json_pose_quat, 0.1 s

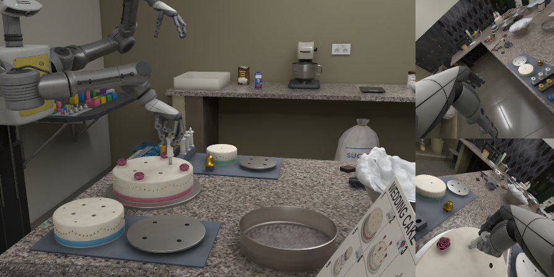R 717 -169 159, 0 0 -100, 99 13 0, 11, tips 16 35 134, 26 63 135, 7 61 135, -11 47 60. L 532 414 476, 0 0 -100, -100 0 0, 104, tips 9 10 133, 25 -112 135, 6 -113 135, -11 -113 131. Base. Camera 1167 -1494 547, -23 94 -26, 97 23 -1
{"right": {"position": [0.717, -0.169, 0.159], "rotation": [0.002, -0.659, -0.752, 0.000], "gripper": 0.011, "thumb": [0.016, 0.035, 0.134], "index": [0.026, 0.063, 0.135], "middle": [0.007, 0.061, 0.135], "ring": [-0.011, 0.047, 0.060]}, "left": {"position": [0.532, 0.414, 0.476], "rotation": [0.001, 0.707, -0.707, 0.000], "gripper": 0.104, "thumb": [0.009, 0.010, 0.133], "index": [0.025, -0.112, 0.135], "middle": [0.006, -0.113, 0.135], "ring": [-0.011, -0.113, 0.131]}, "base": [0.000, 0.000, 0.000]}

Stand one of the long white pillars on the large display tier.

{"right": {"position": [0.717, -0.169, 0.152], "gripper": 0.000, "thumb": [0.015, 0.047, 0.131], "index": [0.025, 0.058, 0.133], "middle": [0.006, 0.055, 0.133]}, "left": {"position": [0.532, 0.415, 0.476]}}
